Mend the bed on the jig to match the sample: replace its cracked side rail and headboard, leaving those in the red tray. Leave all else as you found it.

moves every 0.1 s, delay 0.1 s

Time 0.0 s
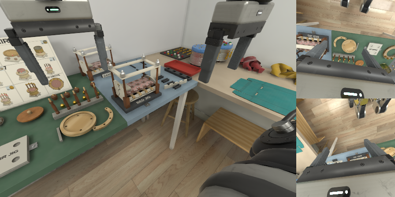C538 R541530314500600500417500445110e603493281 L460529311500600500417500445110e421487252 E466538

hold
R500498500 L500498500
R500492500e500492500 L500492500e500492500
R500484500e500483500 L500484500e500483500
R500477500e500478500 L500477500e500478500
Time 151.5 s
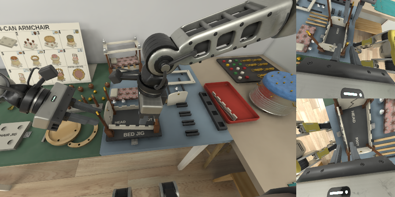C549 R496581301479598498491500600026e573507307 L462574299575566506509500400026e370526245 E494549

R517498502499500511500 L509492501498500517500e511477529
R508499501499500514500 L511492502498500517500e514473532
R503499501498500516500 L513492501498500517500
R501499500498500517500 L514492501498500516500
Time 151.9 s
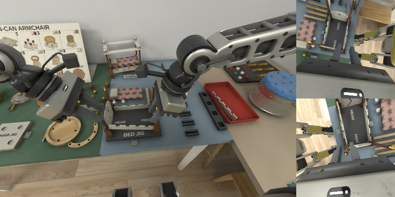C549 R502580302462592497491500600026e592512300 L466571299555583504509500400026e374517257 E494549

R501499500498500517500 L514492502499500516500
R501498500498500517500 L514492502499500516500
R501498500498500517500 L513493501499500514500
R501498500498500517500 L511494501499499512500
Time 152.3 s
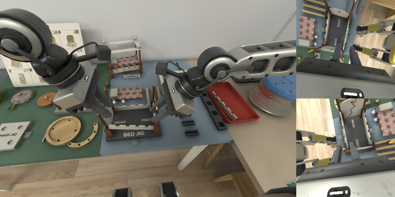C549 R502579302439579495491500600026e604521292 L472568300533594503508500400026e386505271 E494549

R502498500498500517500 L508495501499498509500
R502498500499500517500 L505497501499497506500
R502497500499500516500 L503499500499492504500
R502497501499500513500 L502501500499485502500e509488501
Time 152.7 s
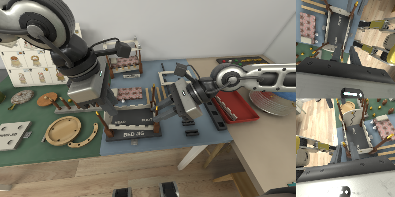C549 R503578302419559493492500600026e614531281 L476566300520598503515500401026e397497278 E494549

R502499501499500509500 L502502501499476502500
R501500500499500506500 L502503502499468502500
R500500500500500503500 L502504502499461502500
L502505501498456502500
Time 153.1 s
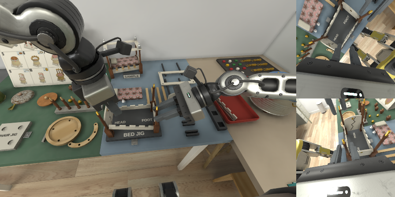C549 R504578302414550493492500600026e616535278 L477567301514599510558500418026e402491279 E494549

L502505501498453502500e524480502
L502505501497452502500e527480502
L503505501497451501500e526484502
L503505500497451501500e524487502
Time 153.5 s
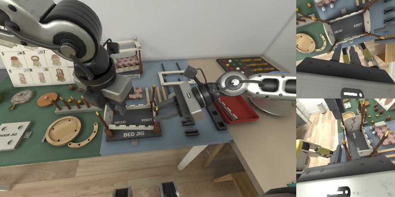C549 R504578302414550493492500600026e616535278 L477569301504599512594500467026e410485279 E494549

L503504499496451500500e522489502
L503504499496451499500e520490501
R500500500 L503505500497451499500
L504505499497451498500
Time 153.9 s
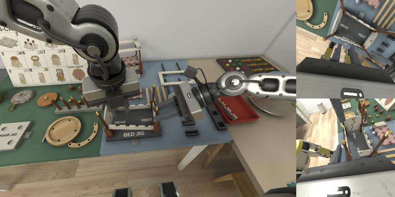C549 R504578302414550493492500600026e616535278 L479571301497600507592500540026e420480280 E494549

L505505499498452498500
L505505499498454498500
L504504500499459497500
L503503500499464497500
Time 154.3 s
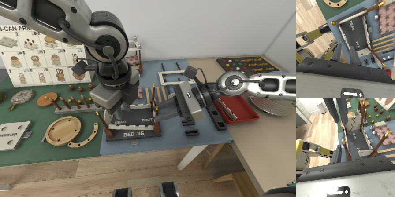C549 R504578302414550493492500600026e616535278 L481573300497600501544500590026e427477279 E494549

L502503500499472498500
L502504500500481500500
L501506500500488502500
L501508500500492504497
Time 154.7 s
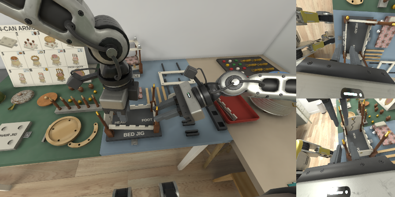C549 R504578302414550493492500600026e616535278 L482575300499600500508500600026e431474278 E494549

L500512500500494506497
L499515500500495508500
L499516500500495509500
L499515500500494508500
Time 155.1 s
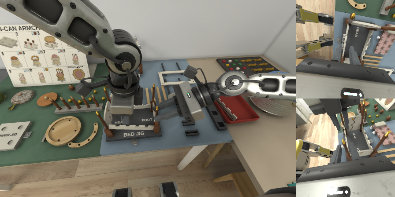C549 R504578302414550493492500600026e616535278 L482581300489599499498500600023e439475280 E494549

L499513500500495507500
L500510500500497506500
L500506499
hold
